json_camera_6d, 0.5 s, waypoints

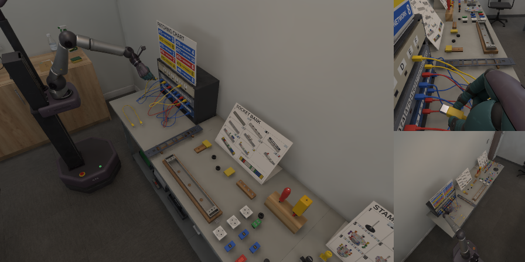R -307 -379 1511, 55 44 71, 32 67 -67, 3, tips 15 34 124, 16 59 125, 7 45 65, -10 43 57, -21 41 52. Base. Camera 1842, 2 -71 -70
{"arm": {"position": [-0.307, -0.379, 1.511], "rotation": [0.774, -0.591, -0.227, 0.319, 0.674, -0.667], "gripper": 0.003, "thumb": [0.015, 0.034, 0.124], "index": [0.016, 0.059, 0.125], "middle": [0.007, 0.045, 0.065], "ring": [-0.010, 0.043, 0.057], "little": [-0.021, 0.041, 0.052]}, "base": [0.000, 0.000, 0.000]}

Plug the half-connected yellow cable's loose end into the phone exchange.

{"arm": {"position": [-0.261, -0.403, 1.547], "rotation": [0.751, -0.658, -0.056, 0.523, 0.643, -0.560], "gripper": 0.001, "thumb": [0.016, 0.047, 0.120], "index": [0.018, 0.045, 0.120], "middle": [0.007, 0.045, 0.063], "ring": [-0.010, 0.042, 0.057], "little": [-0.021, 0.041, 0.052]}, "base": [0.000, 0.000, 0.000]}
